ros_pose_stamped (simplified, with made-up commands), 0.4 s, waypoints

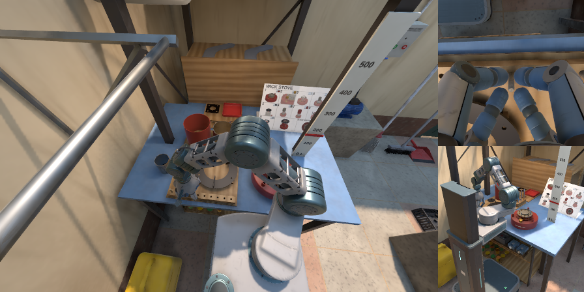R 266 345 67, 0 0 -100, 73 69 0, 17, tips 0 -18 158, 19 0 157, 0 18 157, -18 0 157. Base. Head 7 53. Camera 14 172 794, 60 7 -79, 12 -99 0
pose: {position: {x: 0.2664, y: 0.3451, z: 0.0675}, orientation: {x: 0.396, y: 0.918, z: -0.002, w: 0.001}}
gripper: {position: 0.0174}
thumb: {thumb_x: 0.0000, thumb_y: -0.0181, thumb_z: 0.1575}
index: {index_x: 0.0187, index_y: 0.0000, index_z: 0.1574}
middle: {middle_x: 0.0000, middle_y: 0.0183, middle_z: 0.1574}
ring: {ring_x: -0.0182, ring_y: 0.0000, ring_z: 0.1573}
base: {forward: 0.0000, left: 0.0000, turn_left: 0.000}
head: {pan: 0.121, tilt: 0.919}

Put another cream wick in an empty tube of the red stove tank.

pose: {position: {x: 0.2660, y: 0.3447, z: 0.0673}, orientation: {x: 0.384, y: 0.923, z: -0.002, w: 0.001}}
gripper: {position: 0.0075}
thumb: {thumb_x: 0.0000, thumb_y: -0.0131, thumb_z: 0.1575}
index: {index_x: 0.0137, index_y: 0.0000, index_z: 0.1574}
middle: {middle_x: 0.0000, middle_y: 0.0133, middle_z: 0.1574}
ring: {ring_x: -0.0132, ring_y: 0.0000, ring_z: 0.1573}
